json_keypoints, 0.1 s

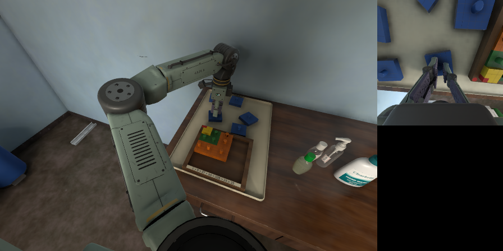R 775 94 40, 0 0 -100, -100 -8 0, 11. Base. Camera 231 27 516, 65 23 -73, 34 -94 0
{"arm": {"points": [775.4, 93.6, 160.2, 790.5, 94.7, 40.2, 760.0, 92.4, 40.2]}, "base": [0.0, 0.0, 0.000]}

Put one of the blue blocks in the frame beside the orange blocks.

{"arm": {"points": [774.1, 92.8, 163.6, 787.4, 93.6, 43.6, 760.6, 91.6, 43.7]}}
